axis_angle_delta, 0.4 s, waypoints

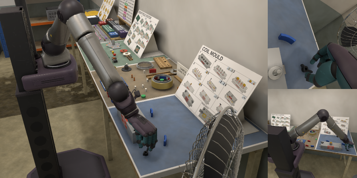R 319 -579 39, -10 -9 -99, 69 -72 0, 13, tips 15 27 124, 15 67 125, 6 43 74, -10 40 66, -21 39 60. Base. Camera 46 -1335 706, 26 85 -46, 95 -32 -4

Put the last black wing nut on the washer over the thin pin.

position: 0.1 -0.1 -2.4; rotation: -0.70 0.72 0.00 4.5; gripper: 1.2; thumb: 0.1 0.1 0.0; index: 0.1 0.0 0.0; middle: 0.0 0.0 0.0; ring: 0.0 0.0 0.0; little: 0.0 0.1 -0.1
base: 0.0 0.0 0.0
